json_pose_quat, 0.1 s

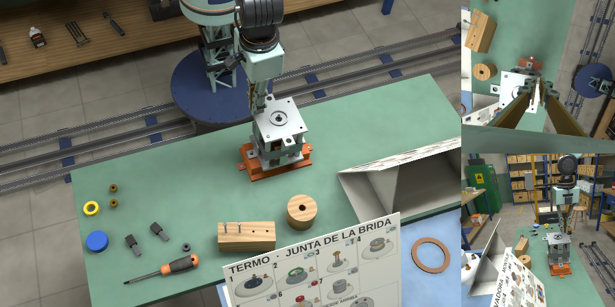R 759 -95 221, 0 -1 -100, -100 -5 0, 8. Base. Camera 1534 -377 1286, -52 14 -85, 30 95 -3
{"arm": {"position": [0.759, -0.095, 0.221], "rotation": [0.002, 0.724, -0.690, 0.004], "gripper": 0.008}, "base": [0.000, 0.000, 0.000]}

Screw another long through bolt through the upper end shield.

{"arm": {"position": [0.761, -0.094, 0.221], "rotation": [0.000, 0.582, -0.813, -0.001], "gripper": 0.000}}
